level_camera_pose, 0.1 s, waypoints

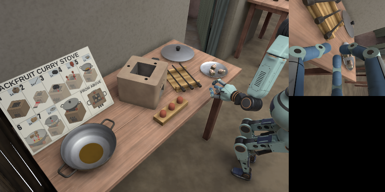R 393 790 940, -43 30 85, 68 -51 52, 17, tips 0 -21 144, 12 7 142, -12 7 142. Base. Camera 899, 0 68 74, 100 0 0
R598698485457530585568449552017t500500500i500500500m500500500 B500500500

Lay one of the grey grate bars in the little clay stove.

R596701484462523590573448544035t500495503i510507505m490506505
